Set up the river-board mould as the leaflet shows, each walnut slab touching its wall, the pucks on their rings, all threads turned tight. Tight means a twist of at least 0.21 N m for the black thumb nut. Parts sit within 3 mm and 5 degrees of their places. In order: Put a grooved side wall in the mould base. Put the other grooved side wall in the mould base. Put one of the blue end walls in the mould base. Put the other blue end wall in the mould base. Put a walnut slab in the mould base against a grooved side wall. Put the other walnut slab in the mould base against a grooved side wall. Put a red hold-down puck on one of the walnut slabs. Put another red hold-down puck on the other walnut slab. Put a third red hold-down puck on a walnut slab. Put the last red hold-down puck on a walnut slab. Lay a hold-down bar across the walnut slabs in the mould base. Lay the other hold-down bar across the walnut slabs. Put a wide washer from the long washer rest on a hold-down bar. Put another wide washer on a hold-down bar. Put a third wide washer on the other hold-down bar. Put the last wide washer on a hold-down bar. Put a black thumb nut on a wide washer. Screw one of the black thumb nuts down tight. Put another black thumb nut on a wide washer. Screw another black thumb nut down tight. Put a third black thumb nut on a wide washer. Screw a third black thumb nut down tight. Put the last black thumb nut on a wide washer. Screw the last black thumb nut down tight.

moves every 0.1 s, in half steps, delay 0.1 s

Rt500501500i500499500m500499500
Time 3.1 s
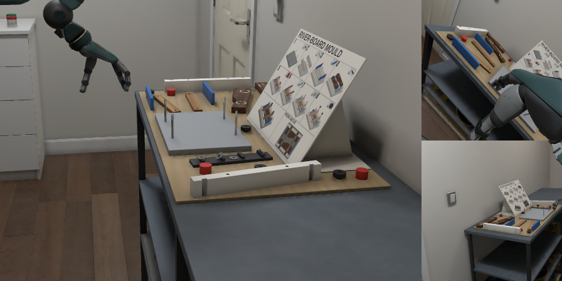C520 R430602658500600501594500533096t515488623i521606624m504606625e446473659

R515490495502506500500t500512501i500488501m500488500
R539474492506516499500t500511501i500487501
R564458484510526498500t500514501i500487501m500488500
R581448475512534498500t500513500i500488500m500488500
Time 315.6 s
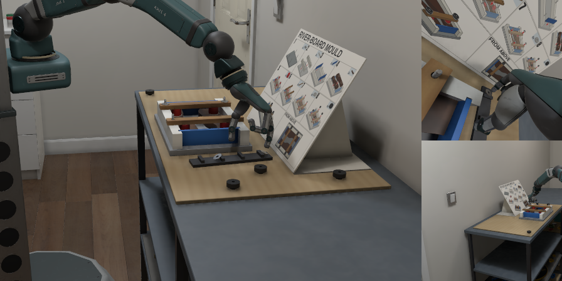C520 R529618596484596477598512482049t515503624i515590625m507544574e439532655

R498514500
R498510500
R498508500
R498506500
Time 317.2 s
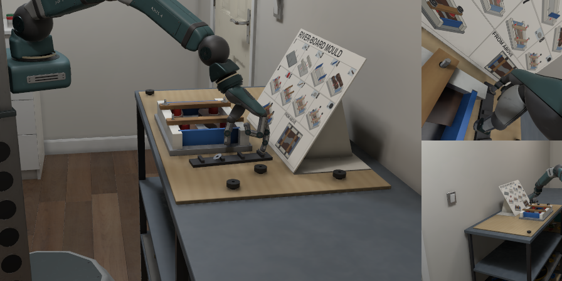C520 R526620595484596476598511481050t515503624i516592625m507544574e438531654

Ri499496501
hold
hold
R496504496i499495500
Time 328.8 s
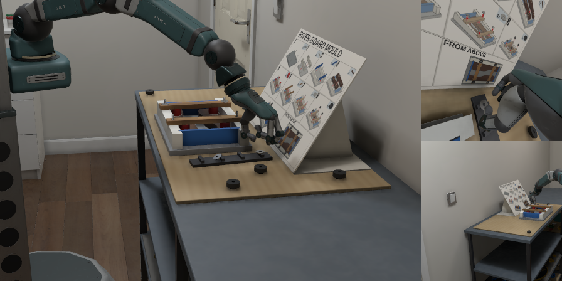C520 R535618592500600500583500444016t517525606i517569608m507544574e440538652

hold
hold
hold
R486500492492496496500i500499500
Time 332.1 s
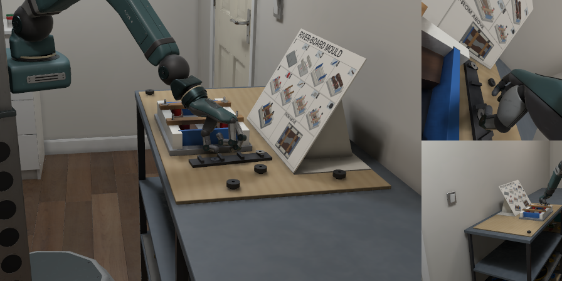C520 R513622581508596473587480454015t517526607i517568608m507544574e429521650

R490488502516510502500
R490488502516512502500
R490488500516512504500
R490488502514510504500
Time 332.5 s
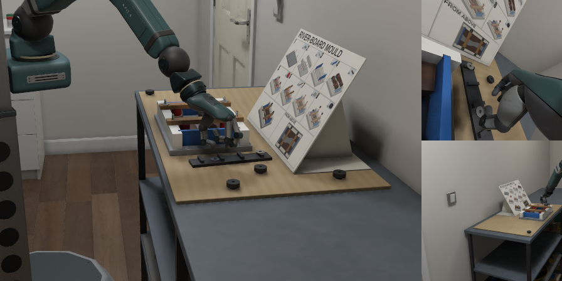C520 R511620582505598483583486447015t517526607i517568608m507544574e428519650

R490488502514512504500
R490488502514512502500
R490490502514512504500
R492492502512510504500
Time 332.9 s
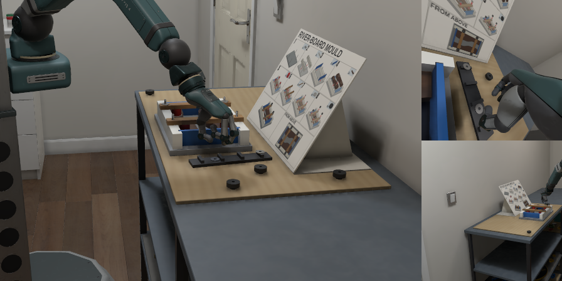C520 R508617583502600494578495438015t517526607i517568608m507544574e426518650

hold
R500498500502502500500
R500500500
hold
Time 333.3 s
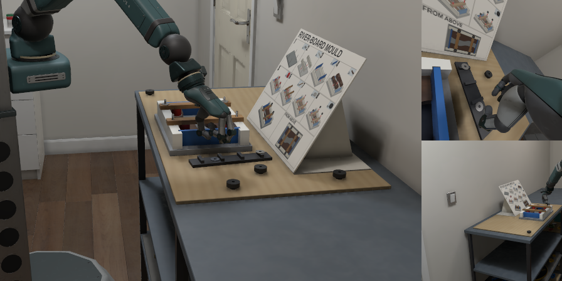C520 R507616584500600500575500434015t517526607i517568608m507544574e426518650

R498500500500502500500
R498500498504508496500
R498500496508516492500
R496500496510522488500
R496500496512524488500
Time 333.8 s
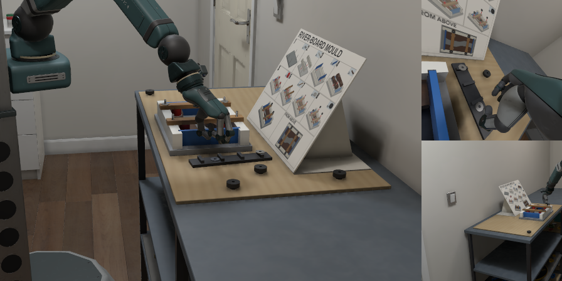C520 R507616583504600504570500428015t517526607i517568608m507544574e426518650

R496500496510522488500
R496500496508516492500
R496500498504510496500
R498498498502504498500
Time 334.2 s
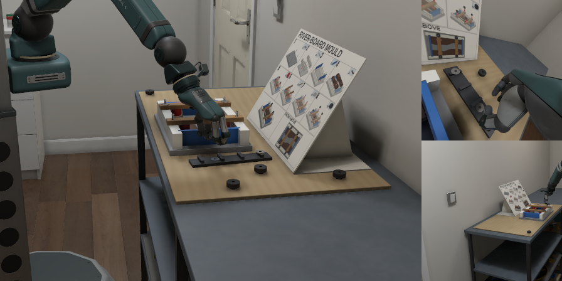C520 R507616583512599509559500420015t517526607i517568608m507544574e425517649

hold
hold
R502518502498498500500
R502538502496498498500
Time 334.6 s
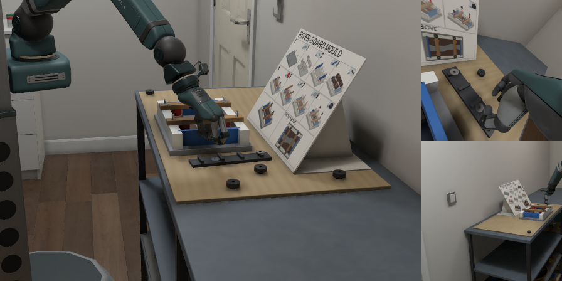C520 R506616583513599509558500419015t517526607i517568608m507544574e425517649

R502548502496498498500
R502542502
R502530502498500498500
R500522500
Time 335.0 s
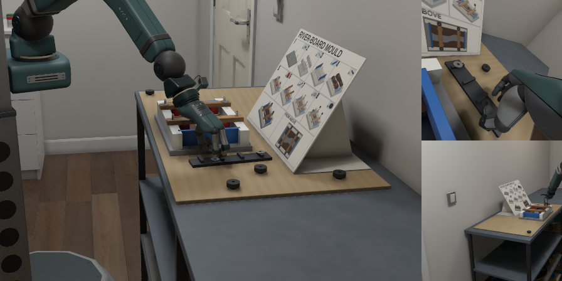C520 R507625583514599507560498420015t517526607i517568608m507544574e427521648

R500516500
R500514500
hold
hold
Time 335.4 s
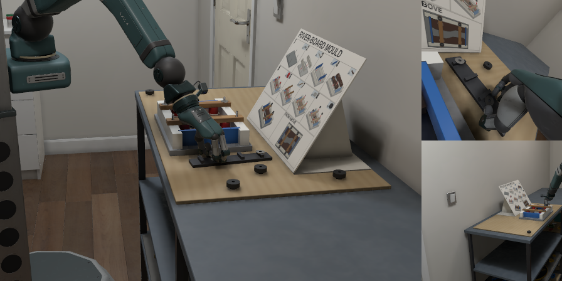C520 R507628583515599507560497420015t517526606i517568608m507544574e428523647

R500506500t501505500i501495500
hold
Ri501495500
Ri500495500
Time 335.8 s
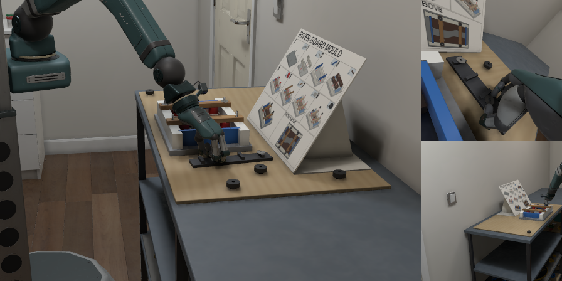C520 R507628583514599507560497420011t517528606i518564608m507544574e428523647

Ri500495500
Rt500503501i500495500
Rt499500500i500499499
Rt500502499i501497498m500500499
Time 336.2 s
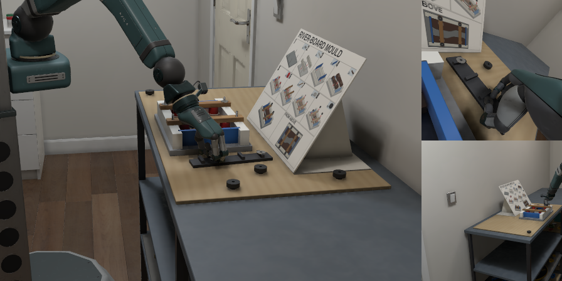C520 R507627583515599507560497420008t518529607i518560609m507544574e428523647

Rt500503498m500500497
Rt500504499i501496498
Rm500500497
Rm500500497
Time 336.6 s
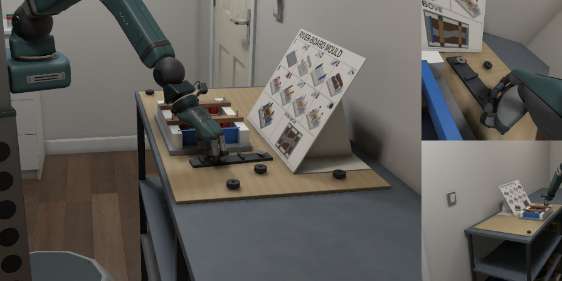C520 R507628583514599507560497420008t518530606i518561608m507544571e428523647

Rm500500497
hold
R500500500m500500497
R502494500
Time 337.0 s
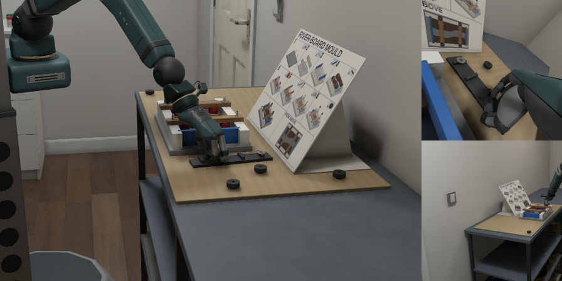C520 R507627583514599507560497420007t518530607i518561609m507544568e428523647

R502488500t500502499m500500497
R502480504t500501498i500496498m500500499
R506470514500498500500m500500501
R512462528500494500500
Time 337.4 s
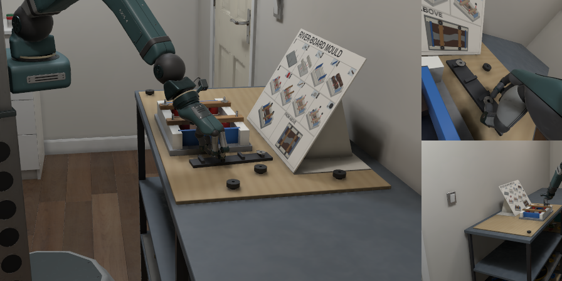C520 R507625584515599507560497420007t518530607i518561609m507544565e427522648

R521448546500492500500m500500502
R529434560500490500500
R531430569500488500500
R531436575500486500500
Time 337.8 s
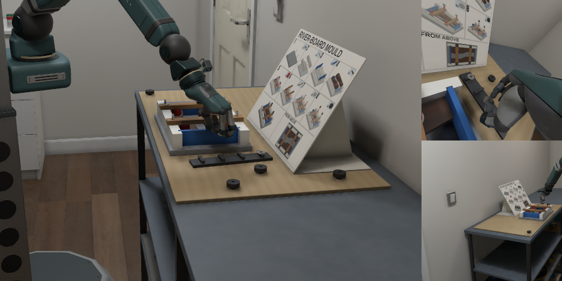C520 R512613593514599508564497424008t518530606i518561609m507544567e426515653

R531450583500486500500
R534466591502484500500
R532482595502484500500
R528496592500484500500
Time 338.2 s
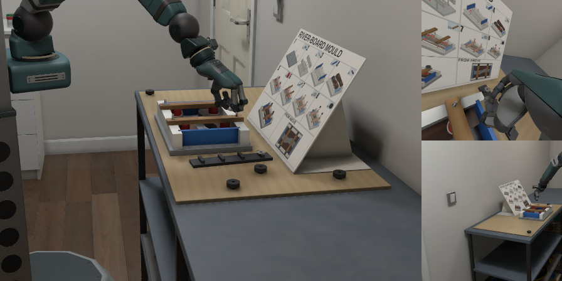C520 R518604611513599509572497431008t518530606i518561609m507544567e425507662

R519510568500488500500
R513520540
R506518518502498500500
hold
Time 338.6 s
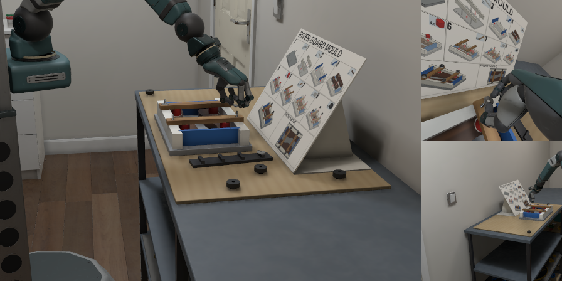C520 R521606622513599510577497436008t518530606i518561609m507544567e426505667

hold
hold
R500504498
R500506498
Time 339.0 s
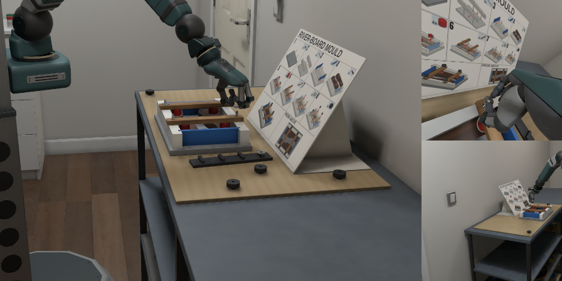C520 R522607623513599510577497436008t518530606i518561609m507544567e427506668

R498510498
R498512500
R500514500
R500514500500500500500
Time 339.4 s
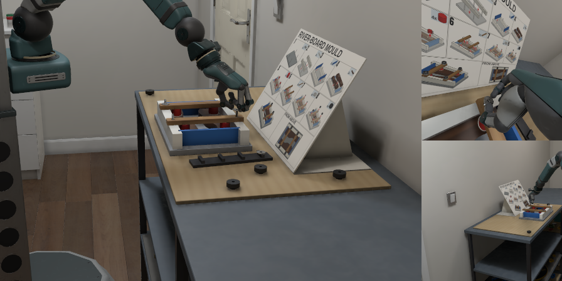C520 R521609623512599510577497436008t518530606i518561609m507544567e427506667

R500516500
R500516500
hold
hold
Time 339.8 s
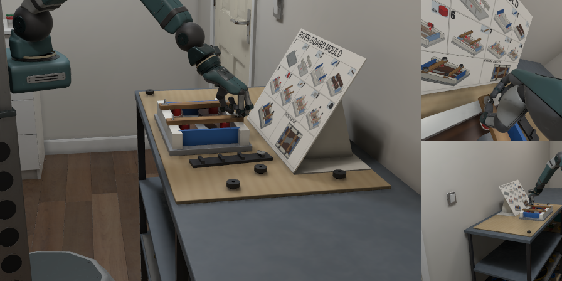C520 R522612623512599510577497436008t518530606i518561609m507544567e429508667

R500500500
hold
Rt499501500
Rt499500500i500499500
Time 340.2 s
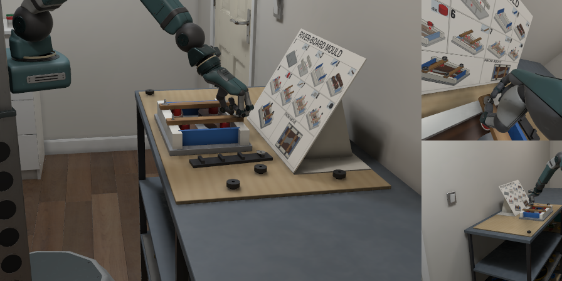C520 R522612622513599510577497436008t518530606i518561609m507544567e429508666

Rt500499500i500501500
Rt500496501i499504500
Rt500495501i499505500
Rt500498500i500505500m500500503
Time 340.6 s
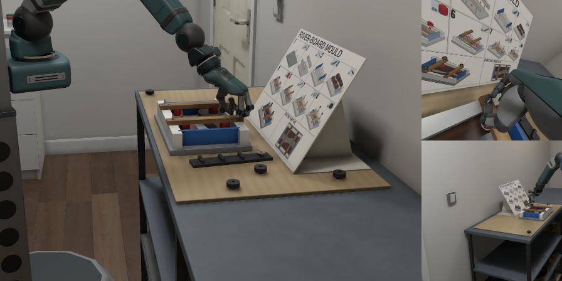C520 R522612622513599510577497436011t518528607i518563609m507544567e429508666

Ri500503499m500500505
Rm500500505
Rm500500504
hold
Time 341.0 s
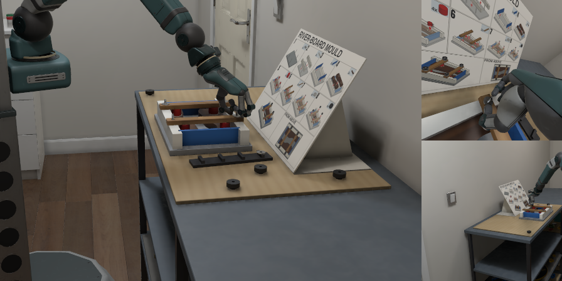C520 R522612622513599510577497436014t518527607i517567608m507544572e429508666

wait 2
R498496498
R488484490498500502500
R474470476496498504500
R455464461494498508500
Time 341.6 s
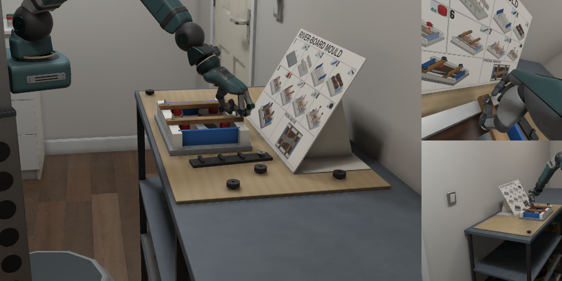C520 R521611622512599510577497436014t518527607i517567608m507544574e428507666

R439464447492498510500
R429466441490496512500
R427466443490496512500
R439474455492496510500
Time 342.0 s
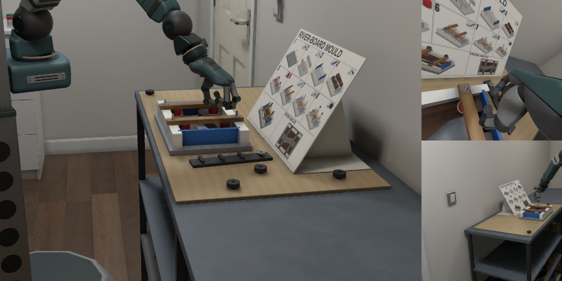C520 R509604612506600504578498438014t518527607i517567608m507544574e421502665

R455480467494498508500
R476490482
R490496492
hold
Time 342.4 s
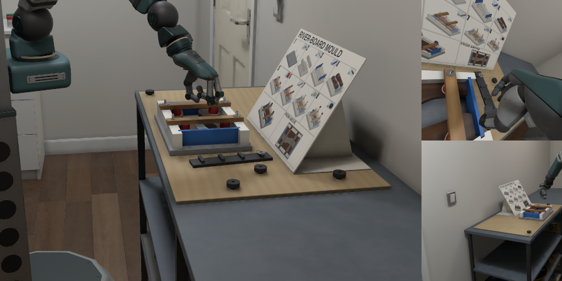C520 R499599605500600500579500439014t518527607i517567608m507544574e415498664

hold
hold
B499500503
B498500509
B497500517
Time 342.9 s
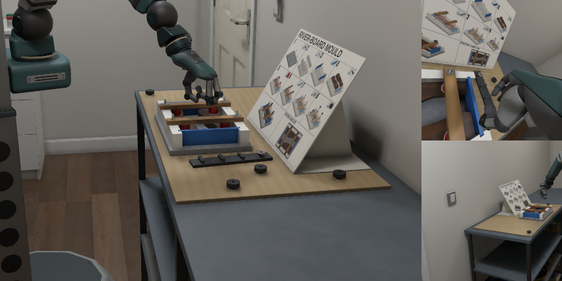C520 R499599605500600500579500439014t518527607i517567608m507544574e415498664

B495500523
R502500502 B493500530
B492500536
B491500542
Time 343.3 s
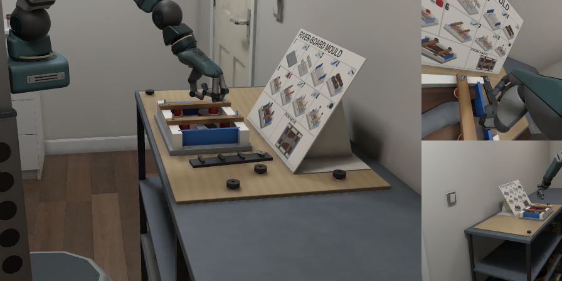C520 R503599614500600500583500445014t518527607i517567608m507544574e415498667

B490500548
B489499554
B488499559
R500500502 B487499564
